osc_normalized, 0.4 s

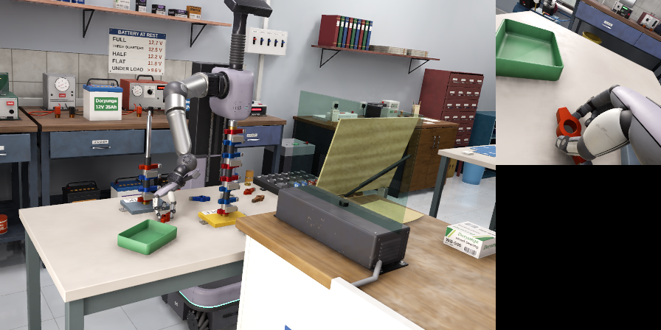R 500 -540 15, 42 -7 -91, -15 -99 0, 16, tips 13 18 105, 13 56 106, 5 37 62, -8 34 55. Base. Camera 1755 -1174 586, -77 58 -26, 58 81 10

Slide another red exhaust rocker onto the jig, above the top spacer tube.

[0.009, -0.011, 0.321, 0.002, 0.003, -0.027, 1.00, 0.006, 0.063, -0.018, 0.010, -0.057, -0.017, 0.000, 0.001, -0.025, 0.000, 0.000, -0.021, 0.000, 0.000, 0.000]
